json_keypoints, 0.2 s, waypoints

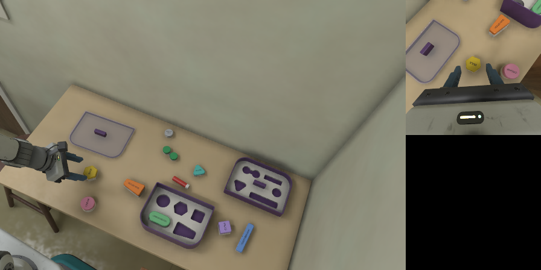R 437 48 70, 44 -40 -81, -67 -75 1, 59. Base. Camera 138 -457 1140, 49 18 -85, 47 -88 9
{"arm": {"points": [384.2, 96.0, 166.3, 463.0, 77.7, 69.3, 410.4, 18.8, 69.8]}, "base": [0.0, 0.0, 0.000]}

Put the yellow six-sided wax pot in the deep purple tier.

{"arm": {"points": [383.6, 94.6, 157.4, 462.7, 77.9, 60.3, 410.7, 18.4, 60.4]}}
